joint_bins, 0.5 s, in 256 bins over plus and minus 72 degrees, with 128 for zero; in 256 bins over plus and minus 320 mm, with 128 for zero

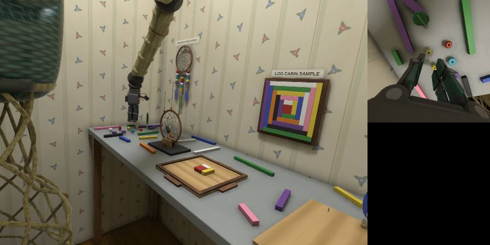R joints 100 -12 41 75 -59 -42 -56, 729 251 75, 2 7 -100, -81 -58 -5, 29. Torso joints 777. Camera -91 -620 289, 83 52 -18, 54 -84 8

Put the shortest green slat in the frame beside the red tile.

109 119 138 89 126 109 60 65 128
